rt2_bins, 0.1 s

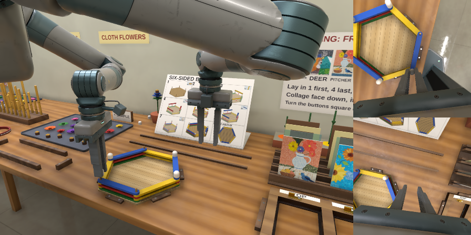R 561 -199 122, 0 0 -100, 49 -87 0, 36. L 248 -63 69, 0 0 -100, -72 -69 0, 17. Base. Camera 50 -682 440, 59 74 -32, 78 -62 -1

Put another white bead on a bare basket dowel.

0 128 128 128 128 128 128 182 127 128 126 128 128 128 255 128 128 128
